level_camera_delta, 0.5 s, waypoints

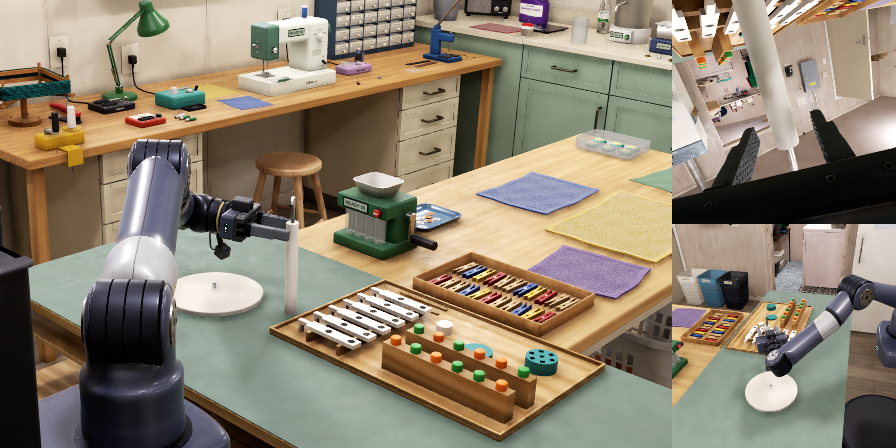R -66 696 1828, 97 7 -24, 24 5 97, 56. Base. Camera 869, 1 35 94, 100 -4 0

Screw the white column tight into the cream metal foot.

R502496499471485568500 B500500500
